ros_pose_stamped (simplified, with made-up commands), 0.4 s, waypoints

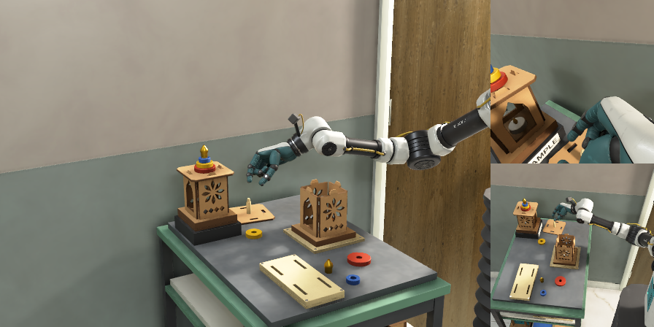R 586 -552 137, 63 36 -69, 49 -87 0, 15, tips 15 26 124, 15 67 126, 6 44 75, -10 40 66, -21 39 60. Base. Camera 1238 1063 748, -34 -89 -31, -93 37 -2
pose: {position: {x: 0.5858, y: -0.5516, z: 0.1371}, orientation: {x: -0.888, y: -0.233, z: -0.384, w: 0.100}}
gripper: {position: 0.0146}
thumb: {thumb_x: 0.0148, thumb_y: 0.0259, thumb_z: 0.1243}
index: {index_x: 0.0152, index_y: 0.0674, index_z: 0.1256}
middle: {middle_x: 0.0061, middle_y: 0.0435, middle_z: 0.0747}
ring: {ring_x: -0.0097, ring_y: 0.0402, ring_z: 0.0663}
little: {little_x: -0.0213, little_y: 0.0393, little_z: 0.0600}
base: {forward: 0.0000, left: 0.0000, turn_left: 0.000}

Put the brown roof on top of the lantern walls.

pose: {position: {x: 0.5959, y: -0.5813, z: 0.0933}, orientation: {x: -0.901, y: -0.159, z: -0.397, w: 0.071}}
gripper: {position: 0.0147}
thumb: {thumb_x: 0.0145, thumb_y: 0.0259, thumb_z: 0.1247}
index: {index_x: 0.0150, index_y: 0.0674, index_z: 0.1255}
middle: {middle_x: 0.0060, middle_y: 0.0437, middle_z: 0.0741}
little: {little_x: -0.0208, little_y: 0.0393, little_z: 0.0594}
base: {forward: 0.0001, left: 0.0003, turn_left: 0.000}
